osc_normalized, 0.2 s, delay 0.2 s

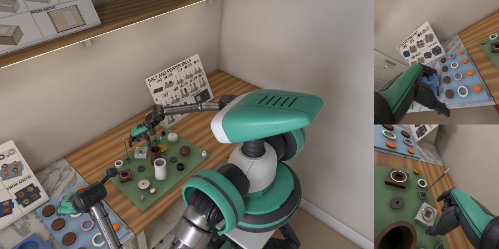R 601 60 69, 0 0 -100, 73 68 0, 52, tips 15 1 125, 15 92 126, 6 44 74, -10 40 66, -21 39 59. L 342 480 239, 0 0 -100, -96 -26 0, 96, tips 15 12 123, 21 -106 124, 4 -106 125, -13 -107 122, -28 -104 102. Base. Camera -231 600 1037, 52 -55 -65, -73 -69 0

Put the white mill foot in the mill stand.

[-0.004, 0.013, -0.090, -0.009, 0.010, 0.000, 0.76, 0.007, 0.180, -0.017, 0.012, -0.176, -0.017, 0.000, 0.000, -0.018, 0.000, -0.005, -0.015, -0.001, -0.002, -0.020, 0.000, 0.000, 0.000, 0.000, 0.000, 0.000, -1.00, 0.000, 0.000, 0.000, 0.000, 0.000, 0.000, 0.000, 0.000, 0.000, 0.000, 0.000, 0.000, 0.000, 0.000, 0.000, 0.000, 0.000, 0.000]
